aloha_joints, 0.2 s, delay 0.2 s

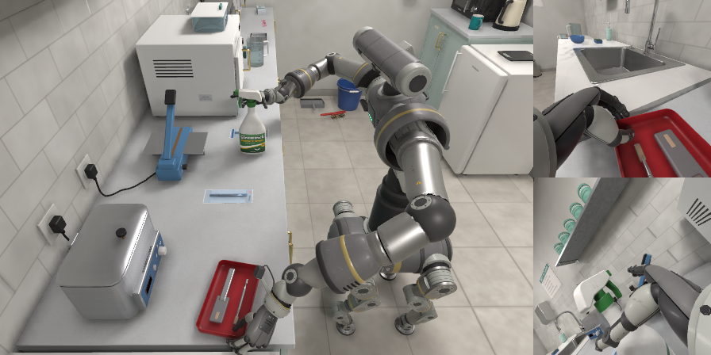R joints 82 74 -80 115 -111 -24 -95, 611 -170 205, 16 99 5, 94 -16 31, 81, tips 13 -17 100, 20 109 93, 3 115 97, -11 64 102, -23 65 92. L joints -32 104 16 85 -152 29 -25, 633 621 18, 68 -13 -72, -19 -98 0, 19, tips 13 -23 104, 20 -54 105, 5 -55 105, -8 -33 55, -18 -33 50. Torso joints 202. Camera 555 977 803, 0 -76 -65, -100 0 0
[-0.560, 1.813, 0.276, 1.487, -2.658, 0.510, -0.443, 0.24, 0.013, -0.023, 0.104, 0.020, -0.054, 0.105, 0.005, -0.055, 0.105, -0.008, -0.033, 0.055, -0.018, -0.033, 0.050, 1.425, 1.287, -1.390, 2.007, -1.933, -0.413, -1.656, 1.00, 0.013, -0.017, 0.100, 0.020, 0.109, 0.093, 0.003, 0.115, 0.097, -0.011, 0.064, 0.102, -0.023, 0.065, 0.092, 0.202]

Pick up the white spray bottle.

[-0.558, 1.813, 0.275, 1.488, -2.658, 0.511, -0.444, 0.10, 0.012, -0.026, 0.104, 0.020, -0.046, 0.105, 0.005, -0.049, 0.105, -0.008, -0.033, 0.055, -0.018, -0.033, 0.049, 1.381, 1.218, -1.325, 2.028, -1.768, -0.357, -1.851, 1.00, 0.014, -0.017, 0.100, 0.021, 0.110, 0.092, 0.003, 0.114, 0.097, -0.011, 0.064, 0.103, -0.023, 0.065, 0.092, 0.202]
